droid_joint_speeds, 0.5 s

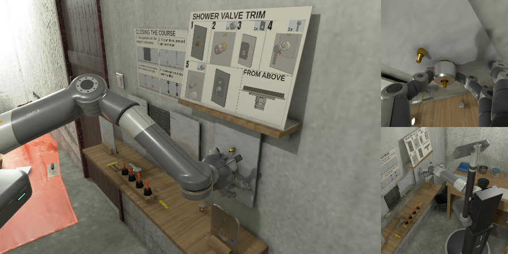R joints -42 68 -56 88 -15 -103 -128, 784 295 273, 42 84 -34, 45 -52 -73, 40, tips 0 -33 175, 30 95 177, 0 31 178, -30 95 176. Torso joints 805. Base. Camera 665 -517 749, -2 93 -37, 100 2 0

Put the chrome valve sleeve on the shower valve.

[-0.11, 0.02, -0.02, 0.15, 0.23, 0.05, -0.35, 0.65, 0.000, -0.038, 0.006, 0.000, 0.018, -0.008, 0.000, 0.050, 0.011, 0.000, 0.018, -0.008, 0.000, 0.000, 0.000, 0.000]
